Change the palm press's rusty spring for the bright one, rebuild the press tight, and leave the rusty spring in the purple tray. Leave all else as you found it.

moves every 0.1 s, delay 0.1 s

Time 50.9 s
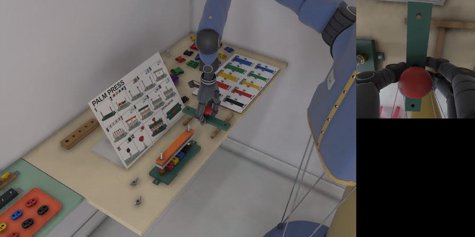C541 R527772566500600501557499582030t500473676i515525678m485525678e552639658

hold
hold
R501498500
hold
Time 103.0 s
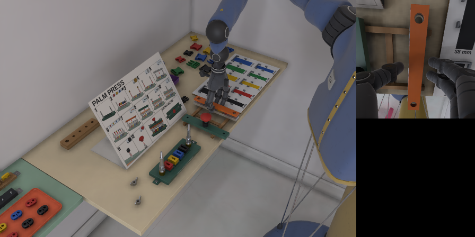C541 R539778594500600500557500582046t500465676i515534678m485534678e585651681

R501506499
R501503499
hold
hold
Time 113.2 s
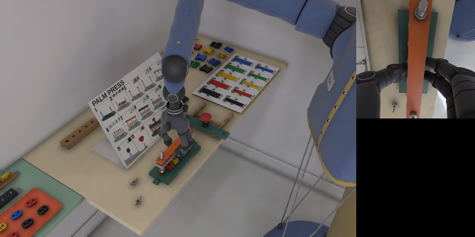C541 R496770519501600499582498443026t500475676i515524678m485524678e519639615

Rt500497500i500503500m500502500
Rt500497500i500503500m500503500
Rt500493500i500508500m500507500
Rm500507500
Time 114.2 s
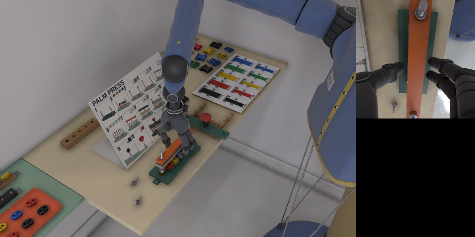C541 R496771519502600499582498443045t500466676i515533678m485533678e519639615

R502477499
R502465500500497500500i500506500
R503461503500493500500
R507466509500488500500
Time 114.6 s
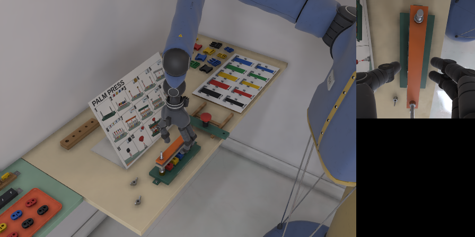C541 R496762520501600499583498444058t500459676i515539678m485539678e521633616

R512475514500484500500e515481516
R513484519500482500500
R513489520500481500500
R514494519500481500500
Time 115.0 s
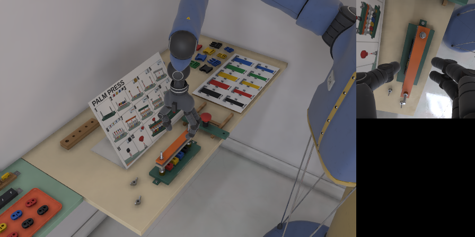C541 R500751526501600499593499464060t500458676i515540678m485540678e527624623

R513496518500481500500
R513497518501481500500
R513498518501481500500e513496517
R513499518500481500500e514497518
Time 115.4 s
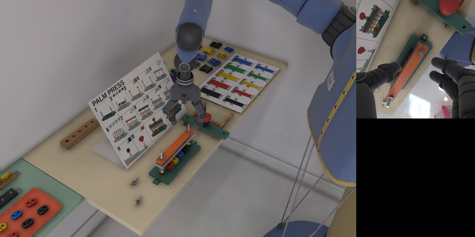C541 R505749534501600499600499492060t500458676i515540678m485540678e533623631

R512499517500482500500
R512500517500482500500
R511500517500481500500
R512501518500481500500
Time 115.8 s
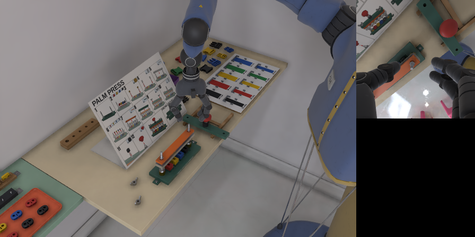C541 R509749541501600499599499516060t500458676i515540678m485540678e539622639

R512501518500482500500
R512502518500482501500e516501517
R512502518501481501500
R513502519501481500500
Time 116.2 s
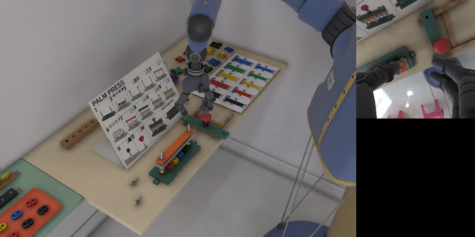C541 R515751551500600499589500547060t500458676i515540678m485540678e545622646

R513504520500481500500
R514506522500482500500
R514507522500482500500
R513508520500484500500
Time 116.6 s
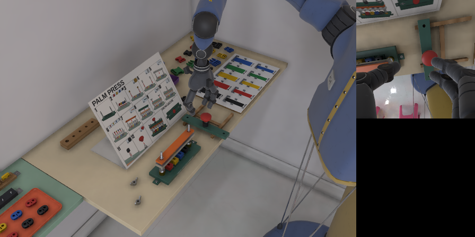C541 R520753560500600499572500570060t500458676i515540678m485540678e553625655

R511509516501488500500e515507516
R506506509501493500500
hold
hold
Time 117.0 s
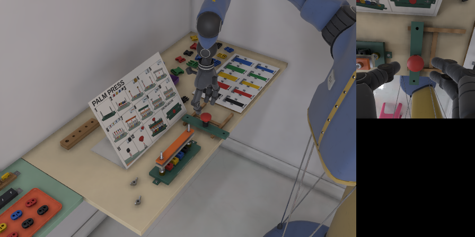C541 R524757567500600499558500581060t500458676i515540678m485540678e558628660

hold
R504506496
R507515494500501501500
R507525495
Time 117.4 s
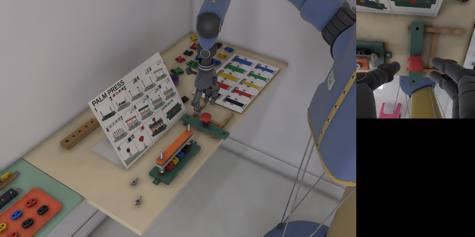C541 R524758567500600500557500582060t500458676i515540678m485540678e558628660

R504533497e489520496
R502536498e490522498
R501535499e493532501
R501528499e498537506
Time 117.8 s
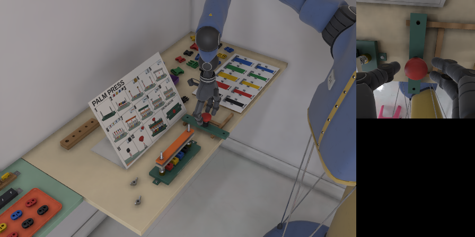C541 R526772566500600500558500582060t500458676i515540678m485540678e552636658

R501520499e500528505
R502513500e502518504
R502508499
R501503499
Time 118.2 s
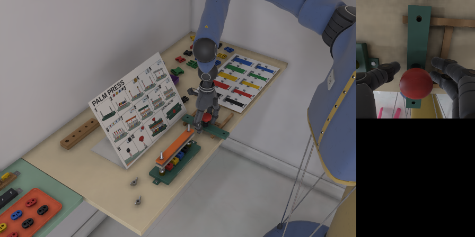C541 R526781566500600500558500582060t500458676i515540678m485540678e551647659

hold
hold
hold
Rt500504501i500495500m500495500
hold
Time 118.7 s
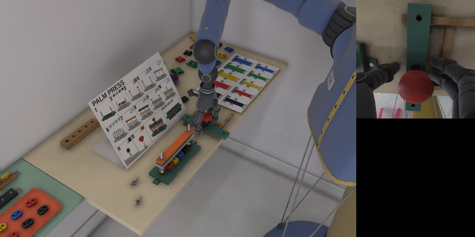C541 R526783566500600500558501582060t500458676i515540678m485540678e551648659

Rt500504500i500495500m500495500
Rt500505500i500495500m500495500
Rt500505500i500495500m500495500
Rt500505500i500495500m500495500
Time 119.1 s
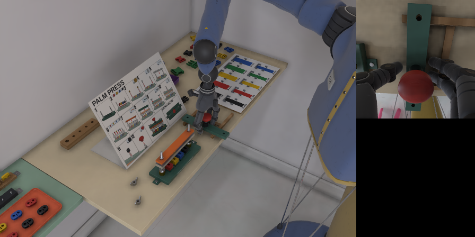C541 R526783566500600500558501582047t500464677i515534678m485534678e551648659

Rt500505500i500495500m500495500
Rt500505500i500495500m500495500
Rt500505500i500495500m500495500
Rt500505500i500495500m500495500
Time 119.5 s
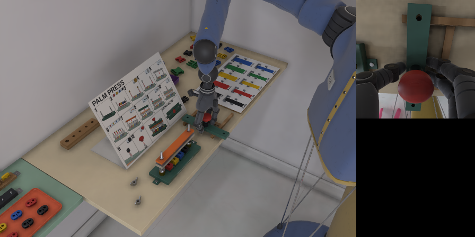C541 R526783566500600500558501582035t500470677i515528678m485528678e551648659

Rt500502500i500499500m500501500
Rt500510497i500493498m500493498
Rt500519493i500485495m500485495
Rt500527488i500478492m500478492
Rt500526489
Rt500526489i500478492m500479493
hold
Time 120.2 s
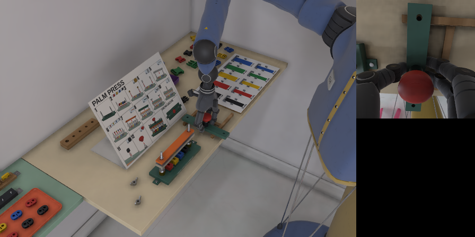C541 R526783566500600500558500582030t500474676i515526678m485526678e551648659

hold
R501493499
R501485499501501500500
R500476498501503500500
R498468497500506500500
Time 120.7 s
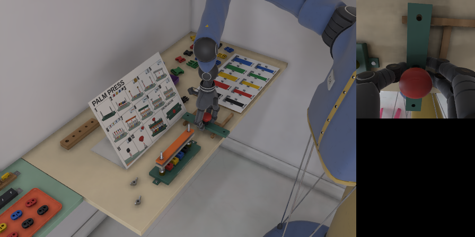C541 R526780566500600500559500581030t500474676i515526678m485526678e551647659

R494465493500511500500e504481499
R489467490500516500500e499480494
R486471487500519499500e495482490
R486474486500519499500
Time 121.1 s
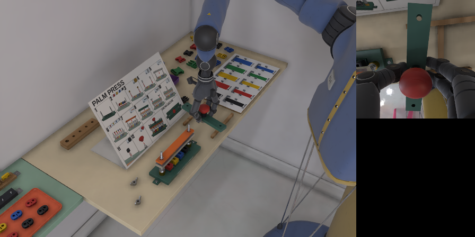C541 R523766563499600500573500568030t500474676i515526678m485526678e552638658

R486476487501519500500
R487478487501519500500
R488479486500519500500
R488481486500519500500
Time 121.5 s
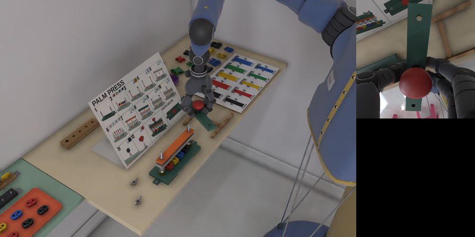C541 R516757558500600500590500545030t500474676i515526678m485526678e548632653

R487482486500519500500
R487484485500519500500e492492489
R487485483500519500500e490493486
R487487482500519500500e489495485
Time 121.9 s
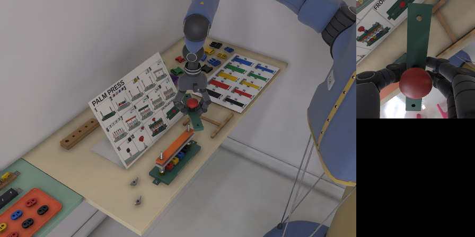C541 R510750552500600500599500517030t500474676i515526678m485526678e545629648

R486490481500519500500e489497486
R485491481500519500500e489489482
R485493480500519501500e489482478
R485494479500519501500e488487478
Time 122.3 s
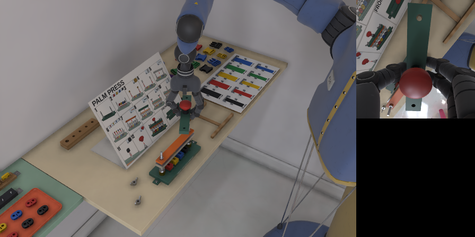C541 R504747544501600500599499488030t500474676i515526678m485526678e539625640

R485495478500519500500e486499480
R483496477500519500500e485503481
R481496476500519501500e485503479
R480495475500518501500e485503479
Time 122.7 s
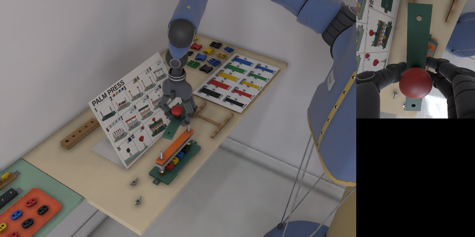C541 R496746534501600500592499460030t500474676i515526678m485526678e533621630

R483493477500514500500e487502481
R488493482500510500500e491501486
R494495490500506501500e496502494
Re499502499
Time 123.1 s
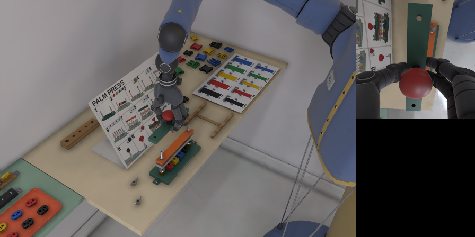C541 R489745526501600500582499443030t500474676i515526678m485526678e527621621

hold
hold
hold
R505501495
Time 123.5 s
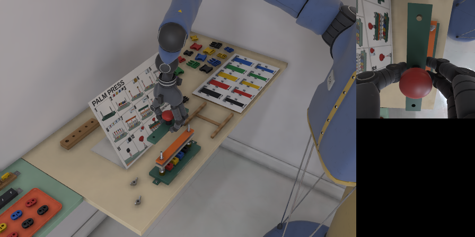C541 R489745526500600500582500442030t500474676i515526678m485526678e527621621

R509505491
R512508488499500499500
R513509487
R512508488
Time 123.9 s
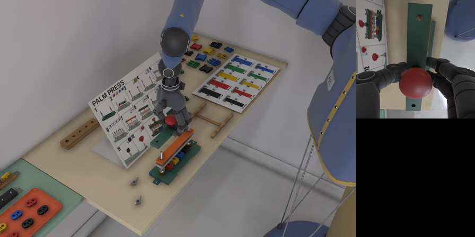C541 R493748522501600499582499442030t500474676i515526678m485526678e525623619

R509506491
R506505494
R503505497
R501503499
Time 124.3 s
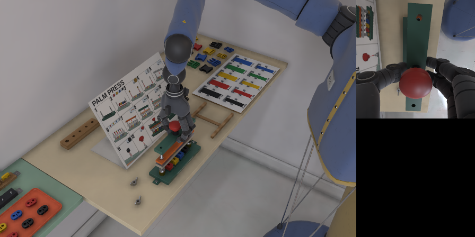C541 R496752519501600499582499442030t500474676i515526678m485526678e523626617

R500502500e500502500
R501501500e500501500
R502501499e500503502
R501501499e499505500
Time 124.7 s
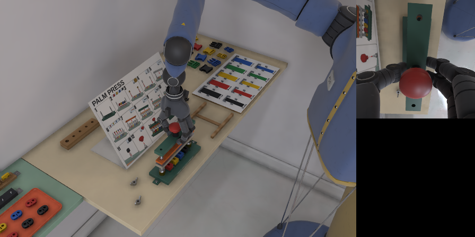C541 R496754519501600499582499442030t500474676i515526678m485526678e523627617

R501501499e499505500
R501500499e500502501
hold
hold
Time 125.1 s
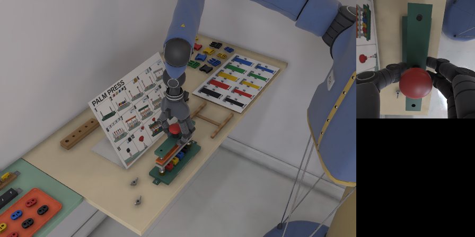C541 R496755520501600499582499442030t500474676i515526678m485526678e522628616

hold
R501501498
R500505498
R500508499t500525490m500478492
R501508499
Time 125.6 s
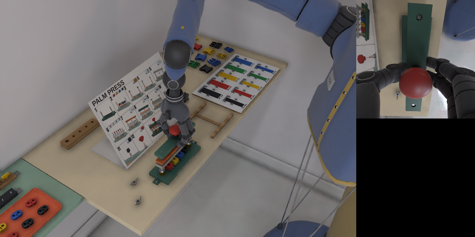C541 R495757519501600499582499442030t500474676i515526678m485526678e522629616

R501506499
R501504499
hold
hold
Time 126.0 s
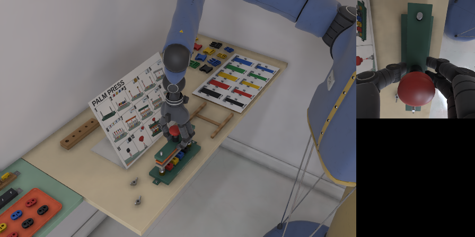C541 R495761519501600499582498442030t500474676i515526678m485526678e521631616

hold
R501499499t500513496i500488497m500489497
Rt500501500i500499500m500499500
Rt500499500i500501500m500501500
Rt500498500i500503500m500503500
Rt500497500i500503500m500503500
Rt500492500i500508500m500508500
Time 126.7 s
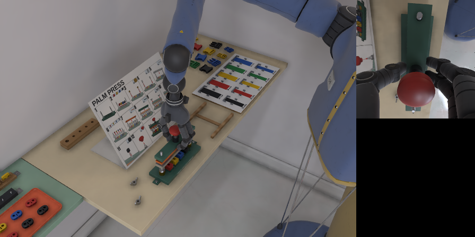C541 R495761519501600499582499442035t500471676i515529678m485529678e521632616

Rt500487500i500512500m500511500
Rt500490500
Rt500494500
hold
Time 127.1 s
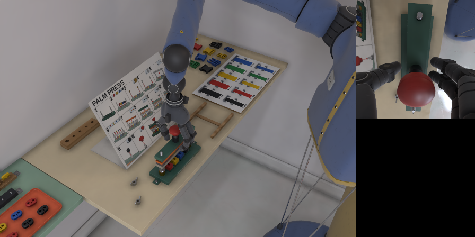C541 R495761519501600499582499442057t500459676i515540679m485539678e521632616

Rm500501500
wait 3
R501492499
R501484499
R501474499
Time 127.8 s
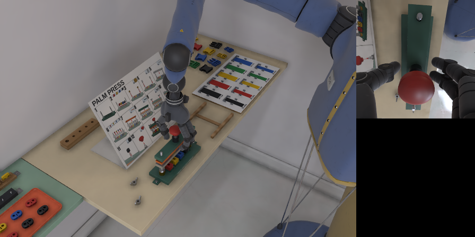C541 R495759519501600499582499442060t500458677i515541678m485540678e521631616

R501467499501500500500e507479501
R501462499e508475500
R502460498501500500500e509476501
R501466498e509479502
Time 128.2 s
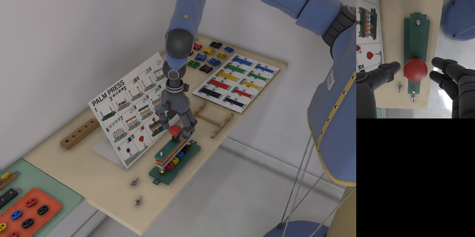C541 R496745519501600500582499442060t500458677i515541678m485540678e524622617

R501475499e508479499
R501486499e505486498
hold
hold
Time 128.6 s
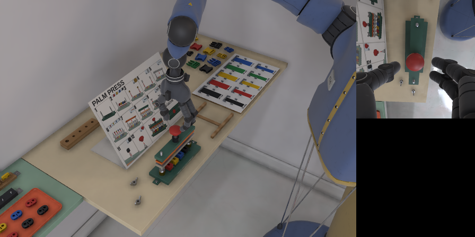C541 R496736519501600500582499442060t500458677i515541678m485540678e528613616

hold
R501499499500500501500m500501500
Rt500492503i500507502m500508502
Rt500478505i500523504m500520504
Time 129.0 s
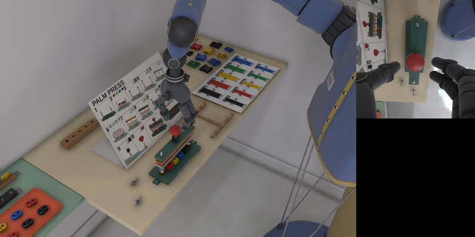C541 R495736519500600500582500442060t500458677i515541679m485541678e528613616

R501499499t500459502i500533502m500537502
Rt500460498i500540498m500537499
Rt500475496i500528496
Rt500487496i500516496m500516496
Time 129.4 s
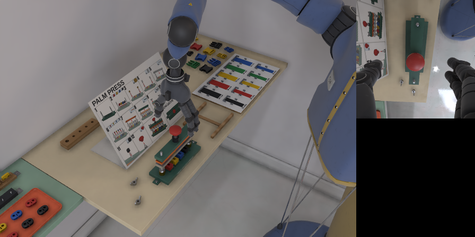C541 R495736519500600500582500442142t500415679i515581681m485579681e528613616

Rt500494498i500506498
hold
Rt500502499i500500499m500500499
Rt500500499i500492502m500489503
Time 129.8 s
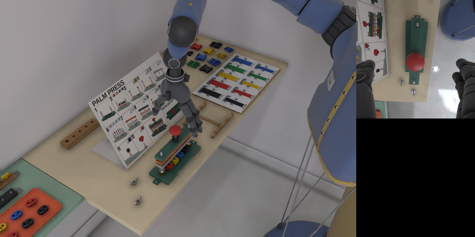C541 R495736519500600500582500442152t500407677i515591678m485590678e528613616

Rt500523508i500480506m500480506
Rt500525508i500480505m500480505
Rt500526507i500480504m500480504
Rt500519504i500479503m500479503
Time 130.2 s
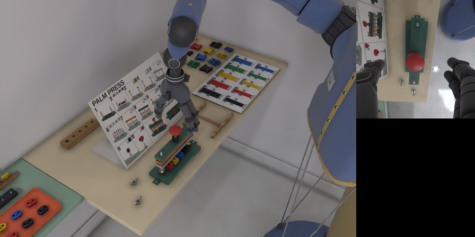C541 R495736519500600500582500442119t500429684i515571683m485570683e528613616

Rt500515502i500479502m500479502
Rt500512501i500479501m500479501
Rt500508499i500479499m500480499
Rt500508499i500480498m500480498
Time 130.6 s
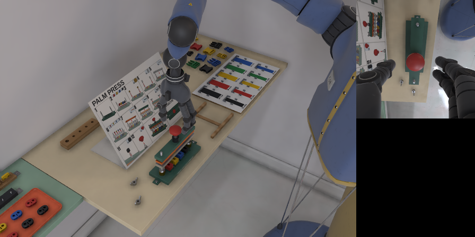C541 R495736519500600500582500442076t500447686i515547685m485545685e528613616

Rt500509498i500480497m500480497
Rt500511498i500481496m500482496
Rt500511497i500485496m500487496
R501499498t500492495i500507494m500508494
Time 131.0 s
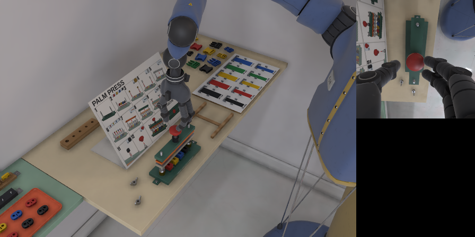C541 R495736519500600500582500442041t500459684i515522682m485522682e528613616

R498499490t500485493i500514479m500515479
R495501480t500494491
R490506469501498500500t500507487i500507486m500507486
R485512462500497500500t500512485i500496496m500496496e480508463
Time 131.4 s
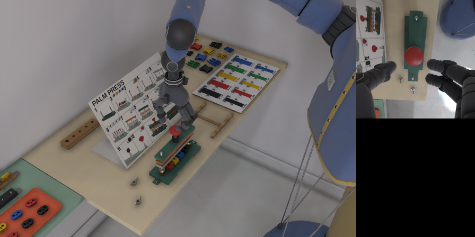C541 R494736515500600500582500442057t500450677i515529664m485530664e525614613

R481519460500497500500t500512485i500494499m500494499e479512461
R479525462500497501500t500509491i500495500e479518462
R477529465500496501500t500507496i500496500m500495500e480523463
R476531467499495501500t500505499i500497500e482524465
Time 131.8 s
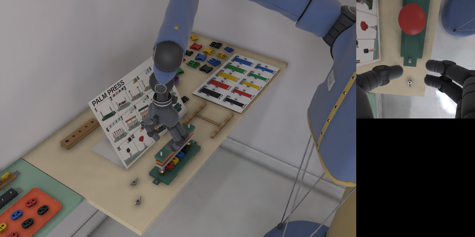C541 R485746497501600501585500447037t500467659i515526660m485527660e516618595

R476533469499495501500t500505500
R476534470500496501500t500505500
R476535470500496502500
R475535471499496502500t500504499i500498499m500498499
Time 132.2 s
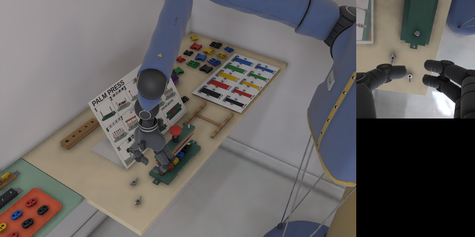C541 R474761484502600501588499453028t500473659i515524660m485524660e509628579

R477533473499497502500t500500499i500499500m500499500e490527465
R479530474500497501500t500501499i500498499m500498499e492525465
R484523478t500500501i500501501m500501501e495519473
R489517485500499502500m500501500
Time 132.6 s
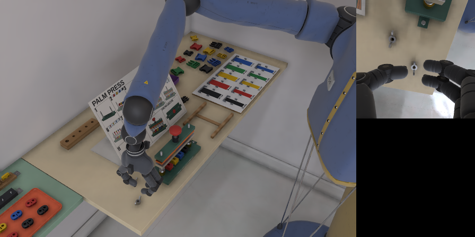C541 R464775472502600501590499457025t500475658i515522659m485522660e505639563

R494507492
R499502497
hold
hold
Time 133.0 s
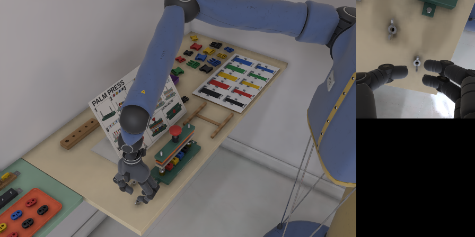C541 R462779470500600501591500458026t500475659i515524660m485523660e504643558

R501506499499500500500
R502514499
R502519499
R501518499
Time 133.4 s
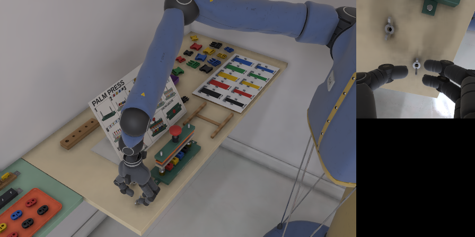C541 R462783470500600500591500458026t500475659i515524660m485523660e503645558

R501515499
R501510499
R501506499
R501504500
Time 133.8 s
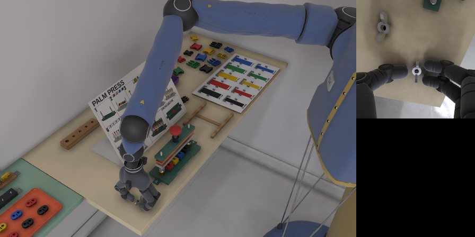C541 R462789469500600500591500458026t500475659i515524660m485523660e503650557

hold
hold
Rt500504500i500496500m500496500
Rt500505500i500495500m500495500
hold
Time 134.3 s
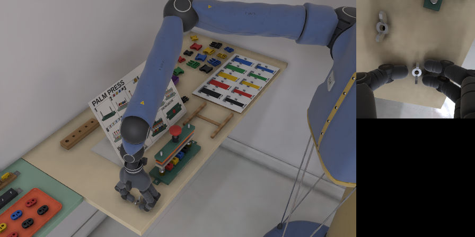C541 R462790470500600500591500458024t500476658i515523660m485523660e503651557

Rt500503500i500495500m500495500
Rt500502500i500495500m500496500
Rt500503500m500496500
Rt500503500i500496500m500496500
